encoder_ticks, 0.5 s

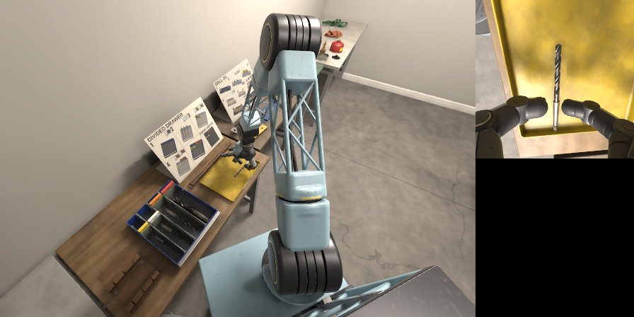R joints 18 46 8 116 -14 15 -29, 634 -99 48, 5 3 -100, 86 51 6, 17, tips 0 -21 158, 30 125 157, 0 19 160, -30 125 157. Torso joints 596. Camera 11 176 941, 59 -23 -78, -36 -93 0
2250,2576,2142,3373,1889,2224,1714,17,0,-21,158,30,125,157,0,19,160,-30,125,157,596

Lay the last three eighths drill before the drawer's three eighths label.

2262,2582,2161,3369,1894,2207,1709,17,0,-21,158,30,124,157,0,19,160,-30,125,157,596
